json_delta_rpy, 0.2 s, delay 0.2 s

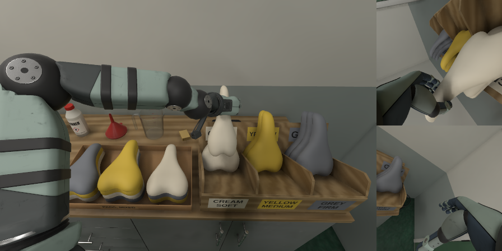R 446 -412 1340, 1 -1 -100, 91 -42 1, 81, tips 13 -10 103, 18 89 104, 3 90 105, -11 90 102. L 613 104 1213, 78 30 -54, -35 94 2, 31, tips 13 -19 104, 17 -62 105, 3 -62 104, -10 -60 102. Base. Head 23 41. Camera 132 32 1547, 69 29 -66, 39 -92 0

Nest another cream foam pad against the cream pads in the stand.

{"right": {"position": {"x": -0.4, "y": 0.4, "z": 0.3}}, "left": {"position": {"x": 0.1, "y": -0.8, "z": 0.2}, "rotation": {"roll": 0.1, "pitch": -0.2, "yaw": 0.0}, "grip": 0.17}}
